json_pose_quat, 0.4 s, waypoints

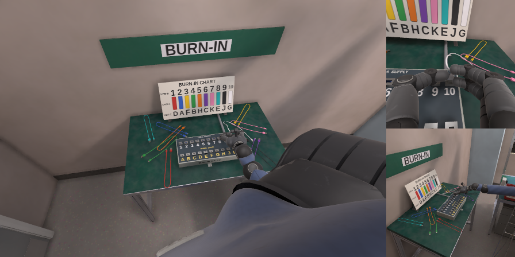R 537 -626 94, 73 -45 -51, -50 -86 4, 3, tips 0 -15 159, 15 7 158, -15 15 162. Base. Head -35 50. Camera 114 -51 952, 53 -36 -77, -57 -82 0
{"arm": {"position": [0.537, -0.626, 0.094], "rotation": [0.148, 0.841, -0.217, 0.473], "gripper": 0.003, "thumb": [0.000, -0.015, 0.159], "index": [0.015, 0.007, 0.158], "middle": [-0.015, 0.015, 0.162]}, "base": [0.000, 0.000, 0.000], "head": [-0.610, 0.874]}

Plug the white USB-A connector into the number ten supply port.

{"arm": {"position": [0.537, -0.630, 0.093], "rotation": [0.147, 0.842, -0.218, 0.471], "gripper": 0.000, "thumb": [0.000, -0.006, 0.154], "index": [0.015, 0.005, 0.156], "middle": [-0.015, 0.004, 0.156]}, "head": [-0.607, 0.873]}
